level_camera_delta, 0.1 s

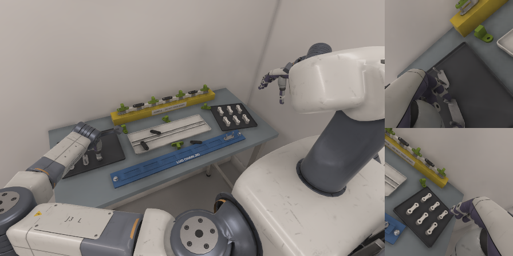R 360 457 747, 0 100 0, -49 0 87, 96, tips 15 -12 123, 21 106 124, 4 106 125, -13 107 122, -28 104 102. L -328 685 579, 0 100 0, 45 0 -89, 25, tips 15 -19 124, 15 -75 125, 6 -44 69, -10 -40 61, -21 -39 56. Base. Camera 712, 5 67 74, 100 -8 0

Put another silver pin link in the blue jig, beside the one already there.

R500500500 L501495499500500500485t500494499i500505499m500500498r500500499l500499499 B500500500
